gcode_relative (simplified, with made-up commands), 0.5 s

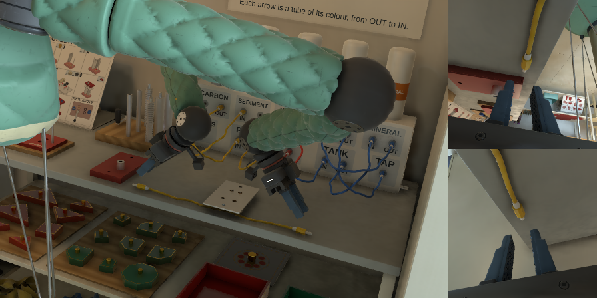R 701 -283 903, 34 -55 -77, 85 53 0, 23. L 454 68 902, -34 54 -77, -85 -52 1, 23. Base. Camera -172 -1197 1535, 53 77 -37, 84 -53 9

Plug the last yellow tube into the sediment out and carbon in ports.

T1 G91 G1 X-0.4 Y2.1 Z-37.7 A0.1 B0.1 C2.3 S23.5
T2 G91 G1 X0.8 Y-0.3 Z-37.9 A0.4 B-0.1 C4.5 S23.5
